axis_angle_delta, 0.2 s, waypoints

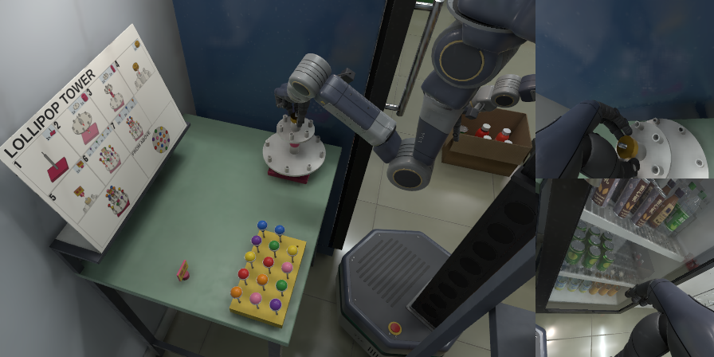R 201 -199 810, 0 0 -100, 100 0 0, 96, tips 15 -12 123, 21 106 124, 4 106 125, -13 107 122, -28 104 102. L 419 251 984, -2 0 -100, -90 44 2, 32, tips 15 -23 124, 24 -70 125, 6 -70 125, -9 -42 57, -22 -42 52. Base. Camera -102 799 1652, 48 -41 -78, -66 -75 -1

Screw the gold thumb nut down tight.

right position: 0.0 0.0 0.0; thumb: 0.0 0.0 0.0; index: 0.0 0.0 0.0; middle: 0.0 0.0 0.0; ring: 0.0 0.0 0.0
left position: 0.0 0.0 0.0; rotation: 0.01 -0.01 1.00 26.5; gripper: 3.3; thumb: 0.0 0.1 0.0; index: 0.0 -0.1 0.0; middle: 0.0 -0.1 0.0; ring: 0.0 0.2 0.2; little: 0.0 0.2 0.2
base: 0.1 0.1 0.0
